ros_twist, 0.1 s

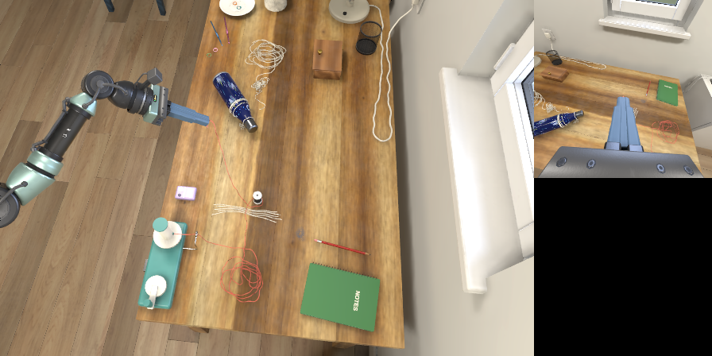R 311 416 1156, 48 66 -58, 81 -59 0, 0. Camera 839 192 1954, -35 27 -90, 63 78 -1

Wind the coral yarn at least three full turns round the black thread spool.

twist: {linear: {x: 0.000, y: 0.000, z: 0.000}, angular: {x: 0.00, y: 0.00, z: 0.00}}
gripper: {position: 0.000}
